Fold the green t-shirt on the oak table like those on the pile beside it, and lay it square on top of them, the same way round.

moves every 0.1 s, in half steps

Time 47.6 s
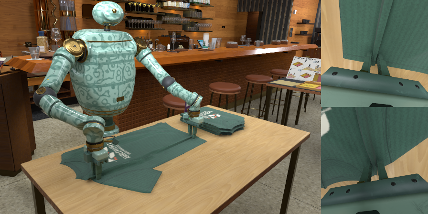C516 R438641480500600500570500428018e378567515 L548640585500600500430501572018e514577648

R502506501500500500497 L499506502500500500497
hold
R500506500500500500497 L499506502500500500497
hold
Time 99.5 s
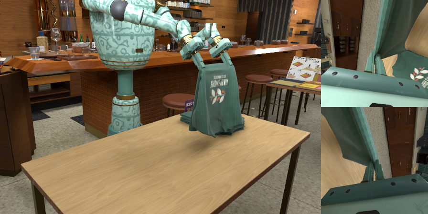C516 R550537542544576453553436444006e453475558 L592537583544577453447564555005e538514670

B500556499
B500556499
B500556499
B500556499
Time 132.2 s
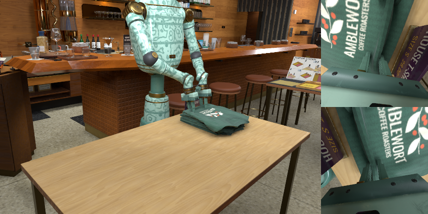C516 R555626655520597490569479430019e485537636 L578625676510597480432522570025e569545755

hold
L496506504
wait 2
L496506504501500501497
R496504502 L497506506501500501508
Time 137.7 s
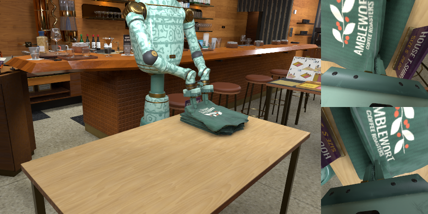C516 R558617651521597489568478430006e485535631 L581616675510597479432522570004e571544756

R517468480496500496500 L518468484497500494500
R518468478494500497500 L519468483496498496500
R517470480494500497500 L519470483496498496500
R517472483496500496500 L519472483496500496500
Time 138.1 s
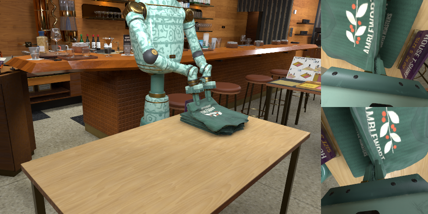C516 R561611647523596487567474431006e486533628 L584610671513596476432526569004e573544755

R515474484496500496500 L517476483
R514478486 L517478483497500497500
R511482488497500497500 L514482486498500496500
R508486491497500497500 L511486488
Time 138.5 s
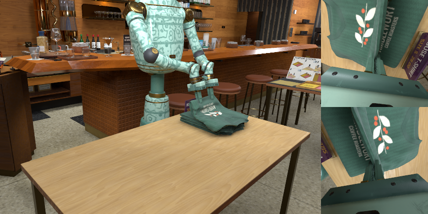C516 R565606644526595484567471431006e486531626 L588605667515595474433529569004e575543753

R504492496 L506492494499500499500
L501496499
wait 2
L500500500
hold
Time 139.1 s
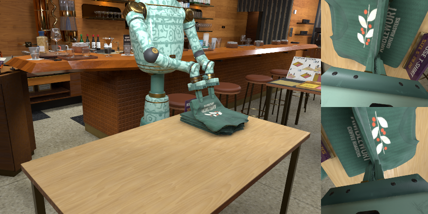C516 R565605643526595484566470431006e487531626 L589604666516595474433530568004e575543752

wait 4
R504492496499500499500 L504492496499500499500
R508486491 L508486491
R512480487497500497500 L512480487497500497500
R514478486497500497500 L514478486497500497500
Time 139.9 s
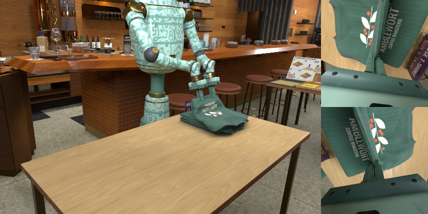C516 R567602642527595483566469432006e487530625 L590602665516595472434531568004e576543751

R515476484494500497500 L515476484496500496500
R517474483494500497500 L517474483496500496500
R519470480496500496500 L519470480496500496500
R521466478496500496500 L521468478496500496500
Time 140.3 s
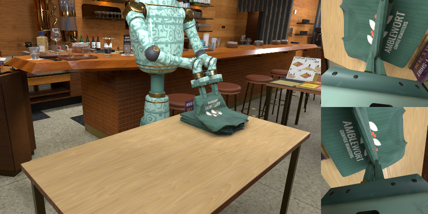C516 R571597638529593480565465433006e489528624 L594596661519593470435535567004e578542749

R522466477496500496500 L521466475496500493500
R523464475494500494500e512480487 L523464475496500493500
R523462475494500494500 L525462474494500494500
R525460474494500494500 L526460473494500494500
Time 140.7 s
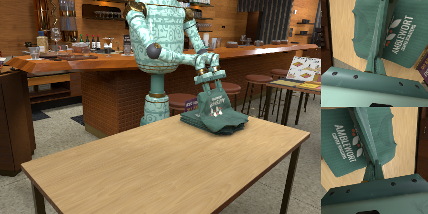C516 R576589633533592477564460434006e491524621 L599589655523592467436540566004e580540746

R528458474494500494500 L526460473494500494500
R529456472493500493500 L528458471494500494500
R528456471493500493500 L529456470493500493500
R529456470493500493500 L530456468493500493500
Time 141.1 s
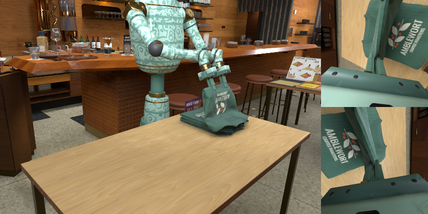C516 R582581627537589473562455436006e494521619 L605580649526589463438545564004e583538741

R529454470493500493500 L529454467493500493500
R529454470493502493500 L528456468493500493500
R530454468493502493500 L529456470493500493500
R532454470494500494500 L530454468493500493500
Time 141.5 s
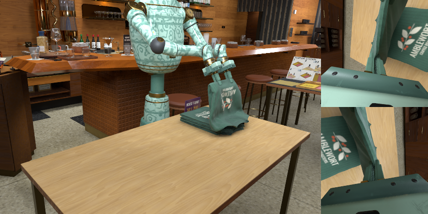C516 R588571620540586468559449438006e497516618 L611571642530586459440551562004e586535736

R532456470494500494500 L530454468493500493500
R529456470493500493500 L530456468494500494500
R528456471493500493500 L529458470494500494500
R529456470493500493500 L528456471493500493500
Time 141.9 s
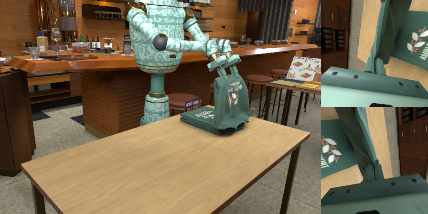C516 R595562613544583464557444440006e500512617 L618562635534583455442556560004e589532730

R528458471494500494500 L528458471493500493500
R526458473494500494500 L526460473494500494500
R525462474494500494500 L526462473494500494500
R525464474494500494500 L525464474494500494500
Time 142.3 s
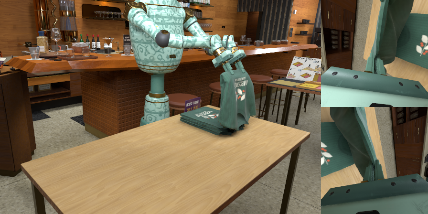C516 R601554607547579461555439443006e504507616 L624553629537579452444561557004e592527725

R522466477494500494500 L522466477494500494500
R521466478494500494500 L521468478496500493500
R519470480496500496500 L519470480
R518470481496500496500 L518472481496500496500
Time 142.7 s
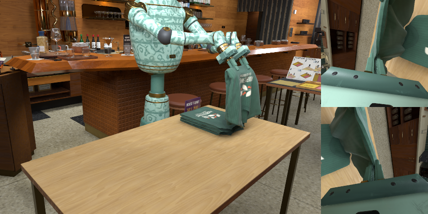C516 R606547602549577459553436445006e507503617 L629547624540577450447564555004e593524720

R517474483 L517474483
R515476484497500497500 L514478486496500496500
R512480487496500496500 L511478486
R508484488 L510482490497500497500
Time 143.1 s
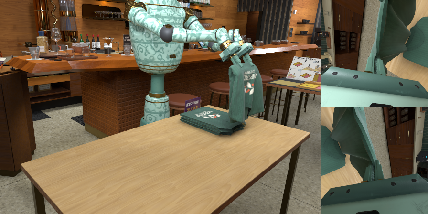C516 R609543599551575457552434446006e509500617 L632542621541575448448566554004e594521717

R506488494 L506488494
R501494499
hold
hold
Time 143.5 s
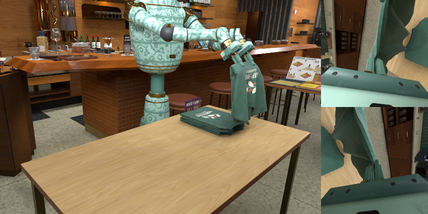C516 R610541598551574457552433447006e510499617 L633541620542574447448567553004e595520717

hold
hold
hold
hold
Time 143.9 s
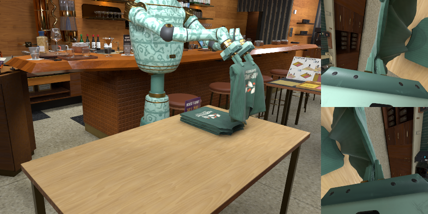C516 R610541598551574457552433447006e509499617 L633541620542574447448567553004e595520717

hold
hold
hold
hold
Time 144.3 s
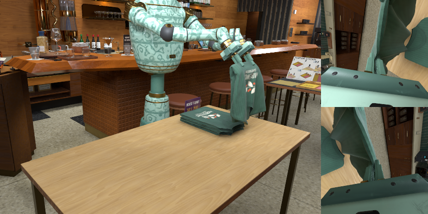C516 R610541598551574457552433447006e509499617 L633541620542574447448567553004e595520717

hold
hold
hold
hold
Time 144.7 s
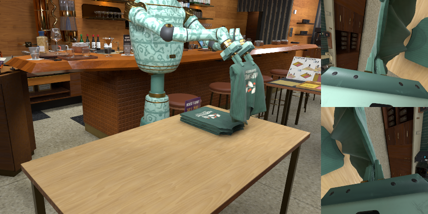C516 R610541598551574457552433447006e509499617 L633541620542574447448567553004e595520717

hold
hold
hold
hold
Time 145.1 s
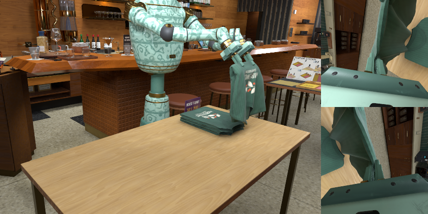C516 R610541598551574457552433447006e509499617 L633541620542574447448567553004e595520717

hold
hold
hold
hold
hold
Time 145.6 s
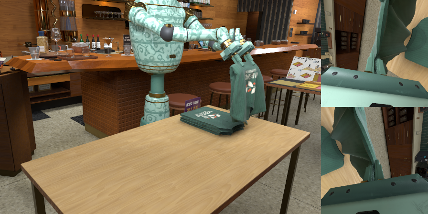C516 R610541598551574457552433447006e509499617 L633541620542574447448567553004e595520717

hold
hold
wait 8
R504506496499500499500 L504506496499500499500
R510512490497500497500 L511512491497500497500
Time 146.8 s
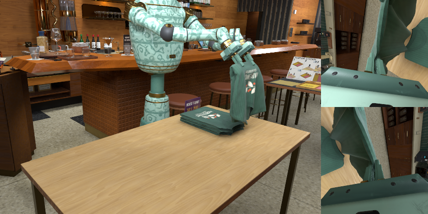C516 R610542597551574456551433447006e510499618 L633541619542574447448567553004e595520716

R512516487496498496500 L514518488496502496500
R511518486496500496500 L512518487496502496500
R510520487496500496500 L510520490496500496500
R508520491496500496500 L507520493496500496500
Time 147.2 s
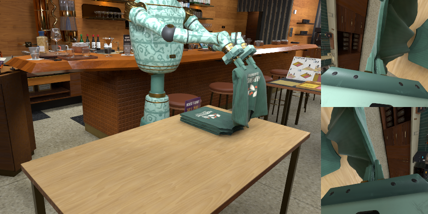C516 R613546594553572455550430449006e512500620 L636546617543572445450570552004e594520716

R504522496496500496500 L504522496496500496500
R503524497496500496500 L503524497496500496500
R500528500496500496500 L500528500496500496500
R499530501496500496500 L499530501496500496500
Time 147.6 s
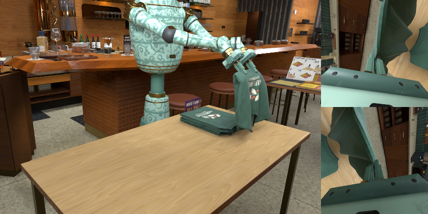C516 R614552594555569453548428450006e512502622 L637551616545569443452572550004e593521716

R496530504 L496530504
R494530506497500497500 L494528506497500497500
R489526509499500499500 L489524512
R482520516e486510489 L483520517500500500500
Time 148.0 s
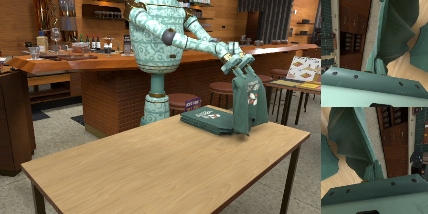C516 R613558595556567452547426452006e511506624 L636558617546567442453574549004e592524719

R475518523503500503500e480512483 L478518523503500503500
R474516527 L474516527
R474520527503500503500 L472518529503500503500
R475520526503500503500 L475520526503500503500
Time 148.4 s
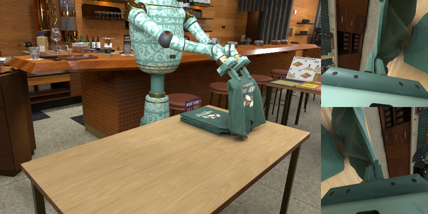C516 R609562599555569453548427450006e507509621 L631561621545569443452572550004e591528724

R477524525503500503500 L479524525503500503500
R478526523503500503500 L478526523504500501500
R478530523504500504500 L478526523503500503500
R478530520 L478528523503500503500
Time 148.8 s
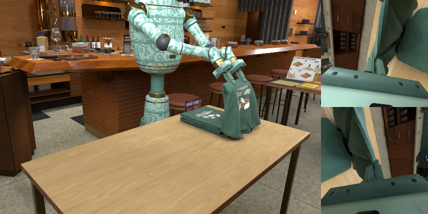C516 R603568605553572455550430448006e503513620 L626568627543572445450570552004e589531728

R478530523503500503500 L478530523503500503500
R478530523504500504500 L478532523504500504500
R478532523504500504500 L478532523504500504500
R476532522503500503500 L478530523503500503500
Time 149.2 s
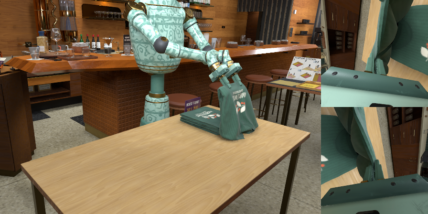C516 R599575610552574457551433446006e501517621 L622574632541574447449567554004e587534732

R476532522504500504500 L477530525504500504500
R477530525504500504500 L477530525504500504500
R477532525504500507500 L477532525506500506500
R477532525504500507500 L477532525506500506500
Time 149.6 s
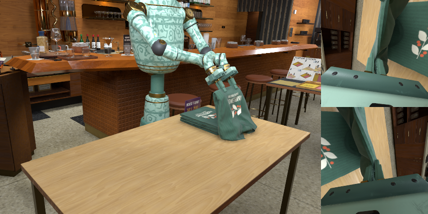C516 R594582615549577459554437444006e498521623 L617581637538577449446563556004e585537736

R477530525506500506500 L477532525506500506500
R474532525506500506500e490510502 L477530525506500506500
R475532523506500506500 L475530526506500506500
R477530525506500506500 L475530526506500506500
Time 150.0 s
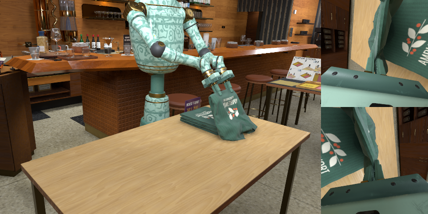C516 R589589620546581463556441442005e496523624 L612588642535581453444559558004e582539739

R475530526506500506500 L475530526507500504500
R474530525506500506500 L477530525507500504500
R475528523506500506500 L477528525506500506500
R477528525507500507500 L475528526507500507500
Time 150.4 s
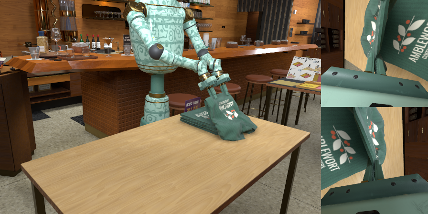C516 R584594624543584466558445440005e494526625 L607594647533584456442555561004e580540743

R475528526507500507500 L475526526507500507500
R475528526507500507500 L475526526507500507500
R474526525507500507500 L475526526507500507500
R475524523507500507500 L475526526507500507500
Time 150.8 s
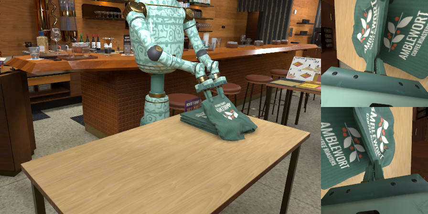C516 R578601630538588471561452437005e492529627 L602600653528588461439548564004e578542745

R475524523507500507500 L475524526507500507500
R477524525507500507500 L477522525507500507500
R477524525507500507500 L477524525507500507500
R477524525507500507500 L475524526507500507500
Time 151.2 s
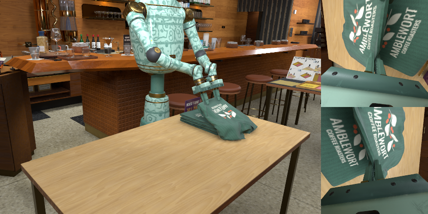C516 R573606636534591475563458435005e490531628 L597606658524591465437541566004e576543748

R477522525506500508500 L477520525507500507500
R477520525504500507500 L478520523506500506500
R476520522506500506500e494504503 L479520525506500506500
R478520520506500506500e496502502 L479520525506500506500
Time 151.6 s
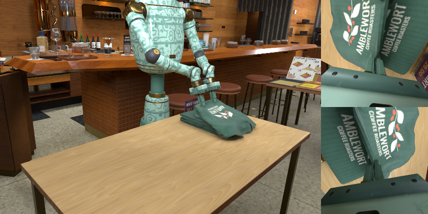C516 R569611641530593479565464433005e489532630 L592610663520593469436536568004e575543750

R479518519506500506500 L479518522506500506500
R479518522506500506500 L479518522506500506500
R479516522504500504500 L481516520504500504500
R481516520504500504500 L481514520504500504500
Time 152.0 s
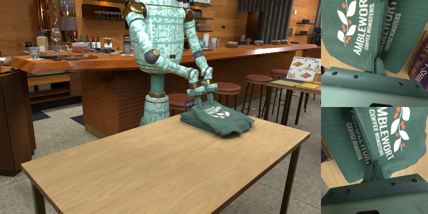C516 R564615645527595483566469432005e487534631 L588614667516595473434531569004e573544752

R481516517504500504500 L481514520504500504500
R481514517504500504500 L482514519506500503500
R482514519504500504500 L483514517506500503500
R483514517504500504500 L483514517504500504500
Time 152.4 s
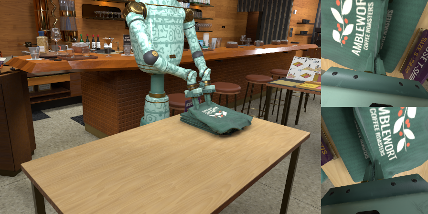C516 R561618649524596486567473431005e486535633 L584617671514596476434527570004e572544754

R485512516504500504500 L483512517504500504500
R486510514 L485510516504500504500
R490506510503500503500 L490506510
hold
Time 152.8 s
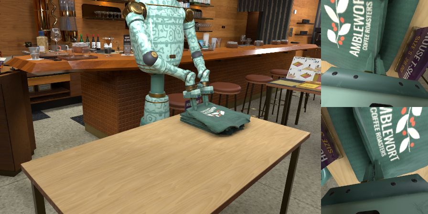C516 R558620652522597488568476431005e485536634 L581620674512597478433524570004e571545755

hold
hold
hold
R496500502 L497500503501500501500
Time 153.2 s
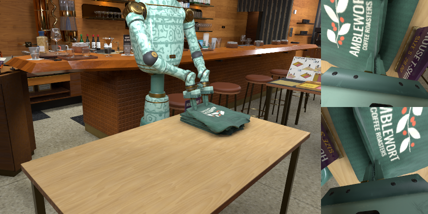C516 R558620652522597488568476430005e485536634 L581620674512597478433524570004e571545755

R492500506501500501500 L494500506503498503500
R490502510503502506500 L490502510504498504500
R489502512504502507500 L488502510504500504500
R488502513504500504500 L488502513504500504500
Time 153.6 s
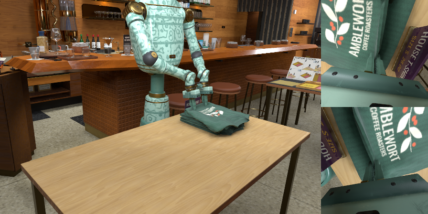C516 R556621653519598490568479430005e485537634 L580620676510598480432521570004e570545755

R485500513504500504500 L486502514506500506500
R486500512506500506500 L486502512506500506500
R489500512506500506500 L488502510506500506500
R490502510504500504500 L490502510504498504500
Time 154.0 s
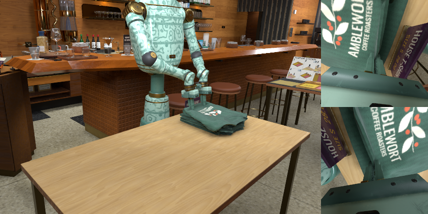C516 R554621656516598493569484429005e484537634 L577621678506598484431516571004e570545756

R493500510503500503500 L492500509503498503500
L494500506503500503500
hold
hold
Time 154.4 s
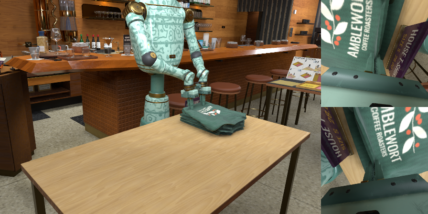C516 R553621657515599494569485429005e483537634 L576621679505599485431514571004e570545756

hold
R497500503500500500528 L496500504499500499529
R494500506 L492500506
R492500506 L492498506
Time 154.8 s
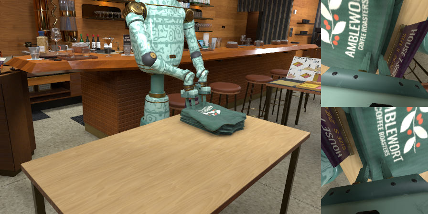C516 R552621657515599494569485429033e483537634 L575621680505599485431514571033e569545757

R493498507 L493496504
R494498506 L494498506
R496498504501500501500 L496498504
R494498503 L496498504499500501500
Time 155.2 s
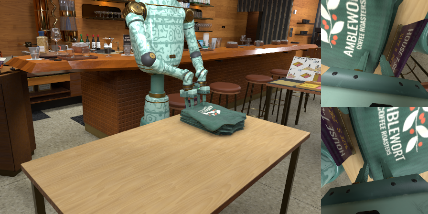C516 R551621659515599495569486429033e482538634 L574620681505599485431515571033e569545758

R496494502 L497496503
R497488500 L500488503
R499482499501500499500 L503480503499502501500
R497474497503500497500 L504474504
